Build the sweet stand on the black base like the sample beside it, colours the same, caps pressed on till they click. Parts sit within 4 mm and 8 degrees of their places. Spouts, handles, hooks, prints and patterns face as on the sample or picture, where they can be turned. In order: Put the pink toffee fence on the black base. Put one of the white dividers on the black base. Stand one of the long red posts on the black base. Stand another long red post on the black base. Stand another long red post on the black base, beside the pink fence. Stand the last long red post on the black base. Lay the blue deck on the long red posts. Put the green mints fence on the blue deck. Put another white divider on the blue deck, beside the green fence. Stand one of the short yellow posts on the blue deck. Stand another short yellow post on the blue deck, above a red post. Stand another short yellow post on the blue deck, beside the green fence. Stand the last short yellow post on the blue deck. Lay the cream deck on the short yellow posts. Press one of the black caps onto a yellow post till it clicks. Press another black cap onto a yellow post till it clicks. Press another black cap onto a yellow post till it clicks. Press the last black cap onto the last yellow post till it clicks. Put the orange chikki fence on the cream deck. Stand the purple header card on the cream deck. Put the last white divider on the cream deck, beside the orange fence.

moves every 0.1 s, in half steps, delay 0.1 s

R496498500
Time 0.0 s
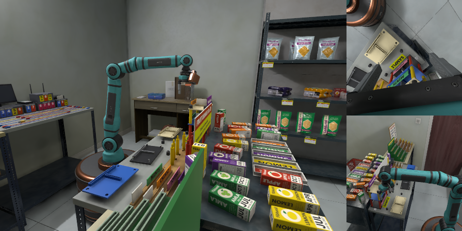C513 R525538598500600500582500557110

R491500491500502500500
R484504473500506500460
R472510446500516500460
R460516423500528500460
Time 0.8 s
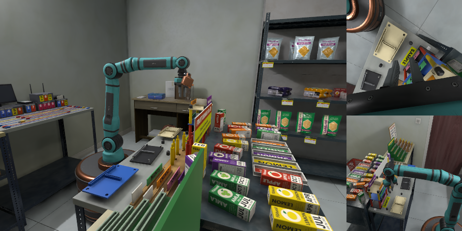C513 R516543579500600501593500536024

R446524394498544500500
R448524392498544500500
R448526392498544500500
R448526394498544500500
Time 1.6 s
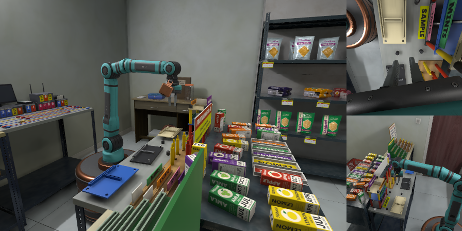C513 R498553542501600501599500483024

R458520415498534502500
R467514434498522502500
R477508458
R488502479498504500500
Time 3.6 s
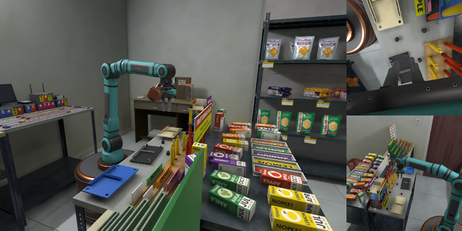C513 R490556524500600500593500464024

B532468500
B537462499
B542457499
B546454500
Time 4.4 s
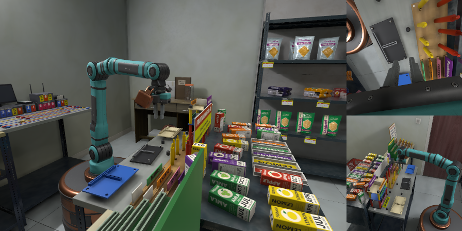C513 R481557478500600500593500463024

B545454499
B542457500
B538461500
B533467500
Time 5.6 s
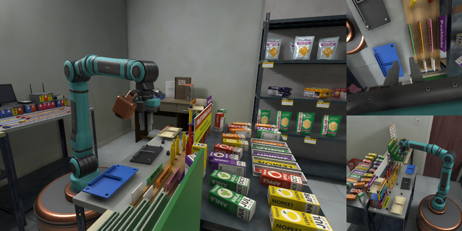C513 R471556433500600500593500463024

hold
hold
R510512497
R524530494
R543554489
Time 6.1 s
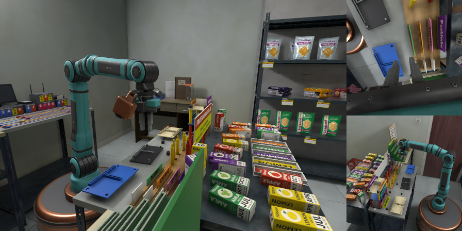C513 R472557433500600500593500463024

R555572484
R565584481
R569590481
R573592481
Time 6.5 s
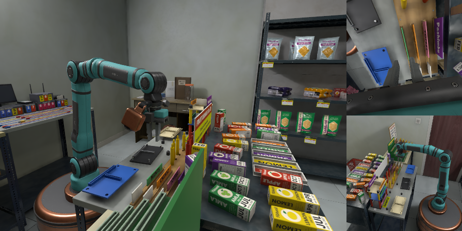C513 R481568430500600500593500463024

R573592481
R569588481
R563580483
R551564486500498498500
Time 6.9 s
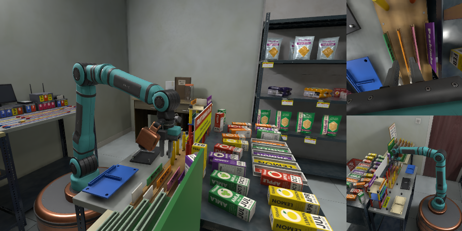C513 R494585426500600500593500463024

R537546489
R520524495
hold
hold
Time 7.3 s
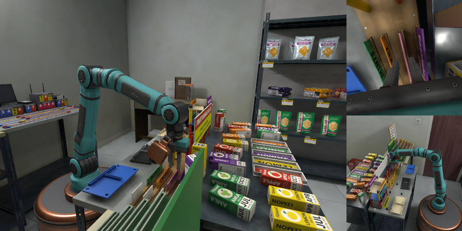C513 R501595424500600500593500464024

hold
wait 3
R496496498
hold
hold
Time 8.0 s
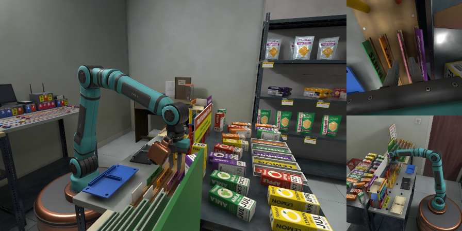C513 R502595424500600500593500464024

hold
R498520502
R500542502500502500500
R500554502
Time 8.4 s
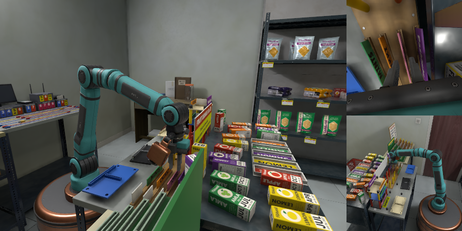C513 R502597424500600500593500464024

R500548500
R498530500
hold
hold
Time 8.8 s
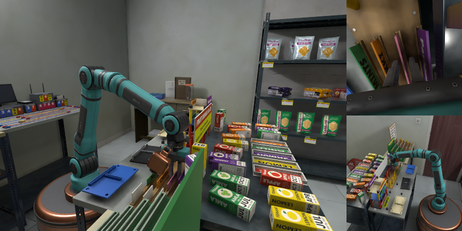C513 R502605424500600500593500463024

R496498502500500500476
hold
hold
hold
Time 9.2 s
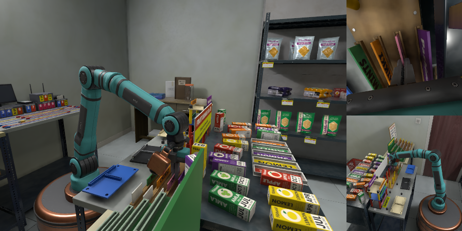C513 R502605424500600500593500463003

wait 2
R498476500
R496454502
R483428511500498500500
R466420527
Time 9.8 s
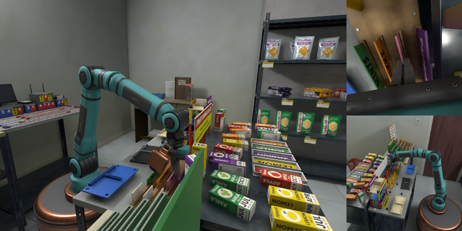C513 R502601424500600500593500463002

R439434549500496500500
R417456568
R402480584500496500500
R398494590500496500500
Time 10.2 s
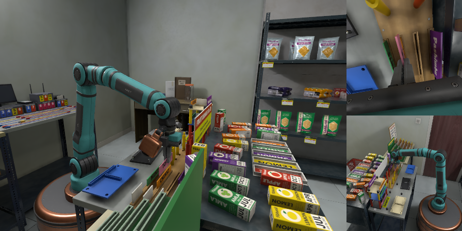C513 R491591433500600500594500465002

R401500596
R407504599500496502500
R414504605500496502500
R420504610500494500500
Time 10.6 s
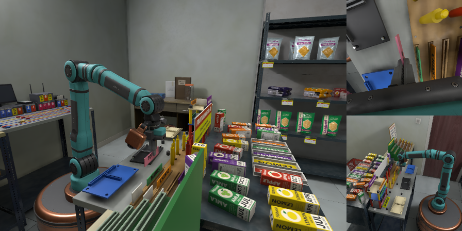C513 R475591450500600499595500467002

R428502616
R435502619502496500500
R443504623502496500500
R449506624502496500500
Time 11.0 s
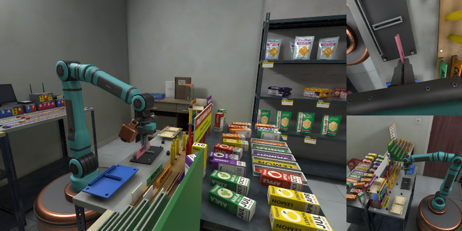C513 R463592470500600499595500470002

R455510624502496500500
R460516615502496500500
R470524588
R480528558
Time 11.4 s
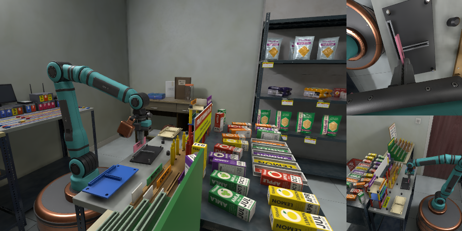C513 R455595491500600499596500472002

R490522529502498502500
hold
hold
hold
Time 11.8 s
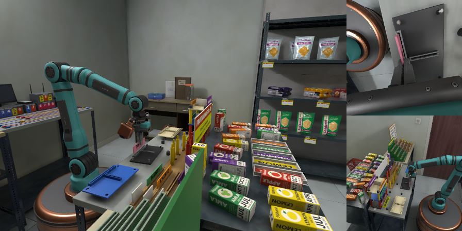C513 R454598496499600500596501473002

hold
hold
hold
R500500502
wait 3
R498504502498500498500
R498510500
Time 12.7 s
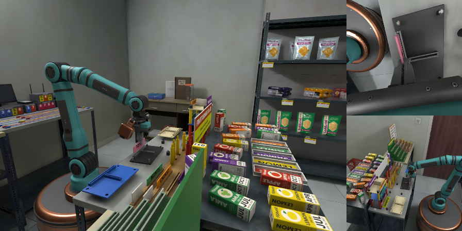C513 R454598496499600500596501473002

R498516500
R498518500
R498520502
R498518502
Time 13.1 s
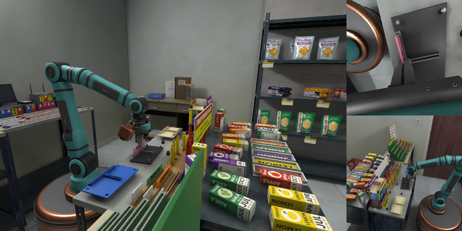C513 R454601496500600500596500473002

R498512500
R498506500
hold
hold
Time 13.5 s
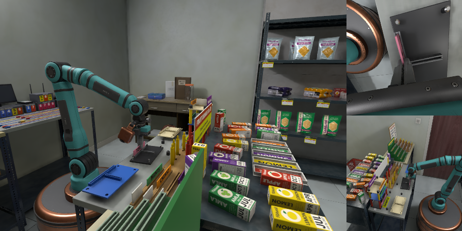C513 R454604496500600500596500473002

hold
R500498502500500500517
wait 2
R498498500
hold
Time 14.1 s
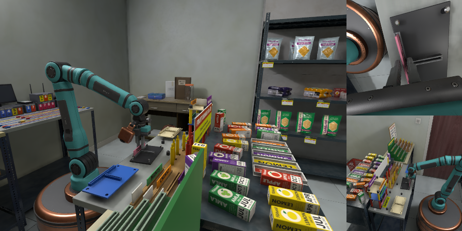C513 R454604496500600500596500473019

hold
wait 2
R498476502
R500456496
R502438470
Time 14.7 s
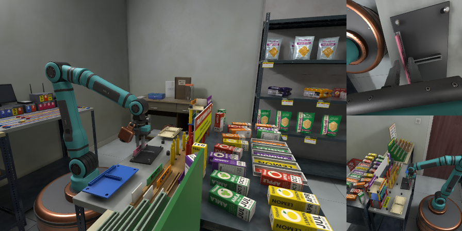C513 R454602496500600500596500473019

R507438437
R513452405500502500500
R516468387500504500500
R517482374
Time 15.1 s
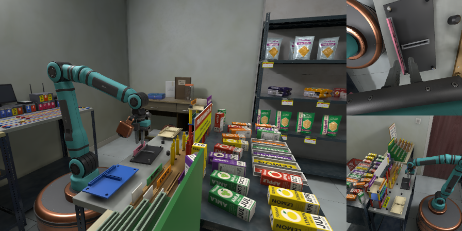C513 R456593485500600500596500473019

R516488370498504500500
R516490368
R516492370498504500504
R516492370
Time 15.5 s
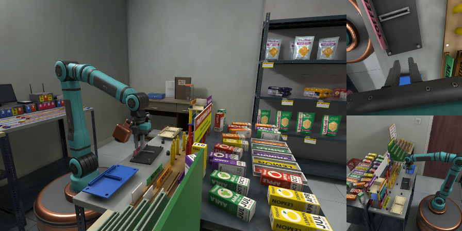C513 R458591463500600500596500471019

R516494368498504500500
R516492368498504500500
R516492368
R518492370500504500500
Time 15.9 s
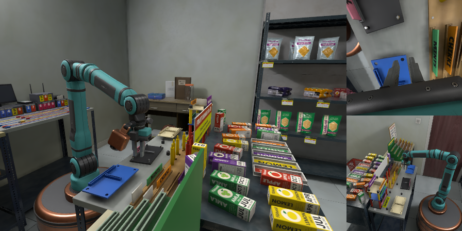C513 R461590440500600500595500468023

R518494370
R518494370498504500500
R516496370
R515500375498504500500
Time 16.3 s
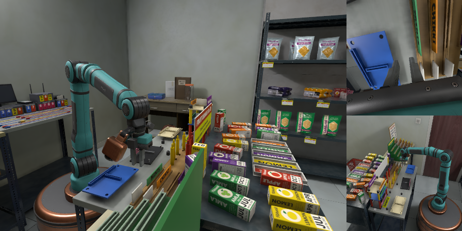C513 R465589417500600500594500467023

R513508385
R511518411
R508522441
R502516472
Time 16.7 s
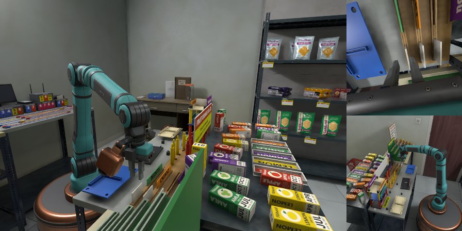C513 R467591398500600500594501465023

hold
hold
hold
R500520500500504498500
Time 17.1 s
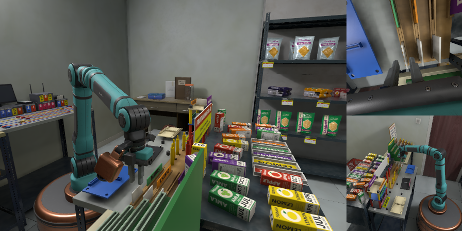C513 R467592395500600500594500465023

R500542500
R500554500500504500500
R500548502
R500530502
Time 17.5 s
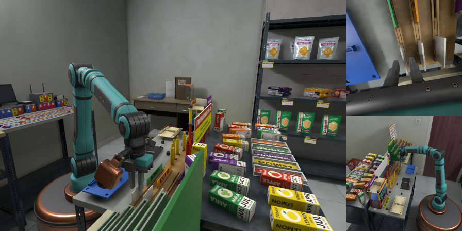C513 R467600395500600500593500463023

hold
hold
R498498500500500500477
hold
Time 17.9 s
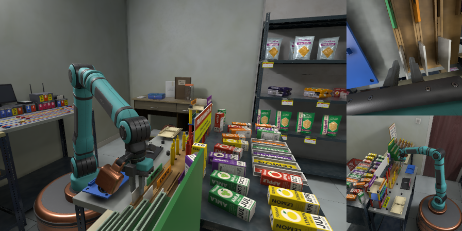C513 R467602395500600500593500463023

hold
hold
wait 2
R498476502
R498456506500498498500
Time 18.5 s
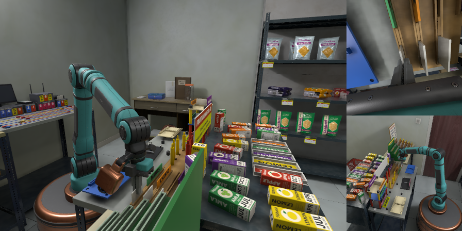C513 R467602395500600500593500463002

R498440524500490498500
R497442546500480500500
R497458568500468500500
R496476581500460500500
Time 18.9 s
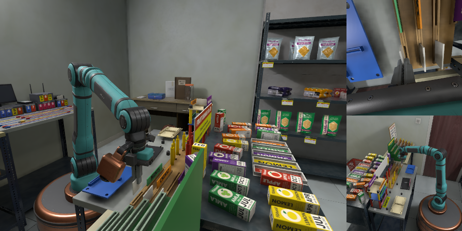C513 R467593400500600500595500470002

R497490588500454500500
R495494593500454500500
R495496593500454500500
R495496593500454500500
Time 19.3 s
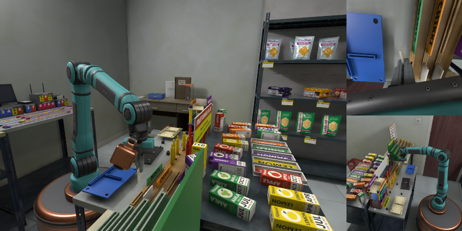C513 R467592415500600500600500497002

R497496592502454500500
R497496592502454500500
R495496593502454498500
R495496591500452498500
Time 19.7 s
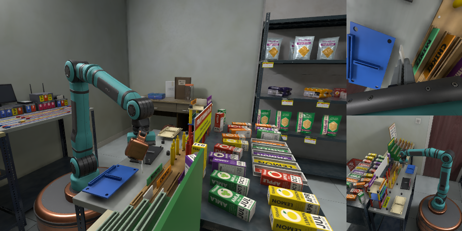C513 R467592431500600500597500525002

R495496591500454500500
R497496592500454500500
R495496593502454500500
R495496593502454500500
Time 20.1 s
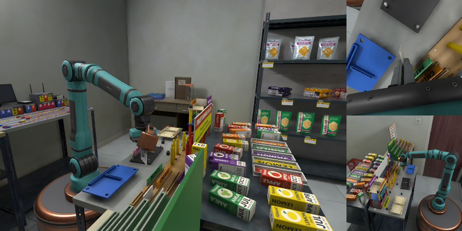C513 R466591447500600499586500551002

R495496591502454500500
R495498591502454500500
R495498591502454498500
R495496593500454498500
